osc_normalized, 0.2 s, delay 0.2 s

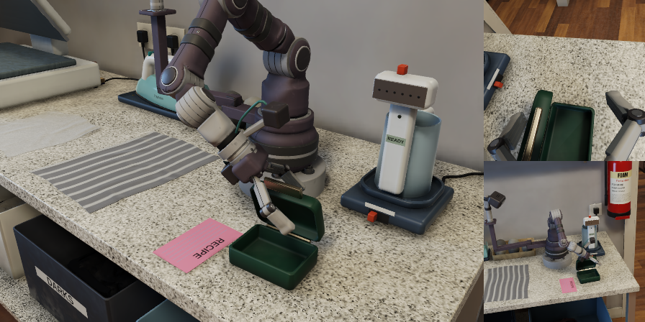R 215 173 107, -31 65 -70, 90 43 0, 92. Camera 647 441 417, -69 -58 -43, -64 77 0

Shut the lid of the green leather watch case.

[0.091, -0.037, -0.068, 0.013, 0.006, -0.202, -1.00]
